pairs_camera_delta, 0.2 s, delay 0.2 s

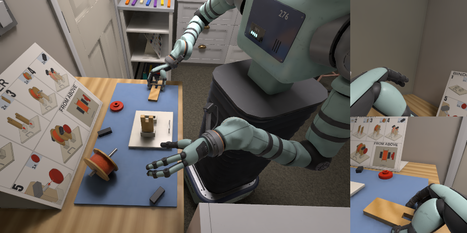R -85 -126 815, -12 99 11, -99 -13 5, 26, tips 14 12 105, 13 66 106, 5 37 62. L -38 90 425, -95 15 28, 21 -36 91, 81, tips 13 10 103, 18 -89 104, 3 -89 105. Base. Camera 548, 4 -66 -75

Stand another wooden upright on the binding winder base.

R: position x=+0 y=-1 z=-3 rotation rx=+0.1 ry=+0.1 rz=-0.1 grip=-18 thumb thumb_x=-1 thumb_y=+8 thumb_z=-1 index index_x=+0 index_y=-12 index_z=-2 middle middle_x=+0 middle_y=+0 middle_z=-1 | L: position x=+0 y=+0 z=+0 rotation rx=+0.0 ry=+0.0 rz=+0.0 | base forward=+0 left=+0 turn_left=+0.0
